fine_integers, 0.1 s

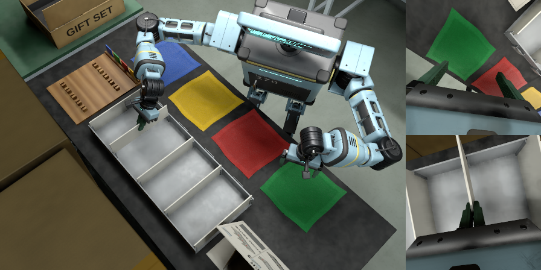R 463 -480 100, 41 -21 -89, -47 -89 0, 5. L 469 171 207, 0 0 -100, 0 -100 0, 110. Base. Camera 1140 69 1479, -46 -18 -87, -36 93 0
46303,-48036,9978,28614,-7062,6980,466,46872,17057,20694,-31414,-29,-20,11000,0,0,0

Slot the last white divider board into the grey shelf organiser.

46299,-48033,9745,28587,-7060,7039,0,46872,17061,20693,-31414,-29,-21,11000,-1,16,0
